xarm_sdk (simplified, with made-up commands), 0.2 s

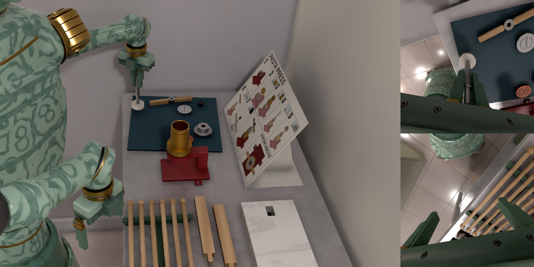R 348 15 149, 0 0 -100, 0 100 0, 110. L 20 560 135, 0 1 -100, 98 18 0, 12. Base. Camera 884 -502 1039, -38 67 -63, 84 54 7
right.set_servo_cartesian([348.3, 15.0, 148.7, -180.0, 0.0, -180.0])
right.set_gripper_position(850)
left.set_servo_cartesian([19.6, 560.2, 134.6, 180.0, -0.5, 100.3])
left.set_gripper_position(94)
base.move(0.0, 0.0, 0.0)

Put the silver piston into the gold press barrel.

right.set_servo_cartesian([348.5, 14.8, 148.7, -180.0, 0.0, -180.0])
left.set_servo_cartesian([51.0, 544.3, 181.4, 180.0, -0.5, 103.3])
left.set_gripper_position(3)
base.move(-0.1, 0.1, 0.0)
